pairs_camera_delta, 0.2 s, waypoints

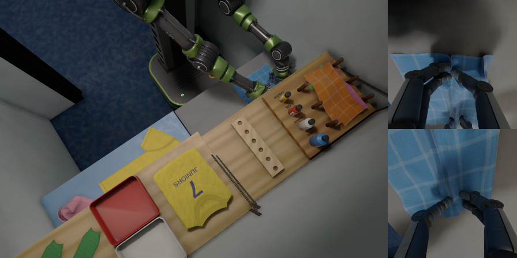R 306 -175 1436, 0 18 98, 43 89 -17, 14, tips 0 -8 146, 12 21 146, -12 26 146. L 447 -267 1454, 0 18 98, 44 88 -16, 0, tips 0 5 144, 12 -11 142, -12 -7 146. Base. Camera 1376, 0 -19 -98

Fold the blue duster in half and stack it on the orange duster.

R: position x=+1 y=+4 z=+4 rotation rx=-0.6 ry=+0.3 rz=+0.0 grip=-14 thumb thumb_x=+0 thumb_y=+22 thumb_z=-12 index index_x=+0 index_y=-15 index_z=-5 middle middle_x=+0 middle_y=-15 middle_z=-4 | L: position x=-1 y=+1 z=+6 rotation rx=+0.3 ry=-0.1 rz=+0.0 thumb thumb_x=+0 thumb_y=-18 thumb_z=-11 index index_x=+0 index_y=+1 index_z=-1 middle middle_x=+0 middle_y=+20 middle_z=-8
